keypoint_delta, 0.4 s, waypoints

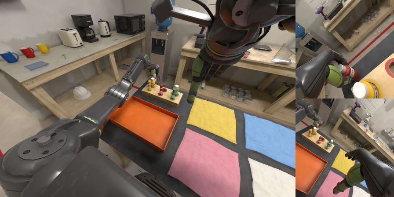R 138 177 227, 0 100 0, 49 0 87, 96, tips 15 -12 123, 21 106 124, 4 106 125, -13 107 122, -28 104 102. L 54 445 689, 5 100 7, -63 9 -77, 29, tips 15 -23 124, 24 -67 126, 7 -68 126, -10 -40 61, -21 -40 56. Base. Head 30 45. Camera 520, 0 71 71, 100 0 0

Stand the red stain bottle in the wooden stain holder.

R500500500 L500491499509500513490502489t501487497i499505499m499506498r500500497l500499497 B500500500
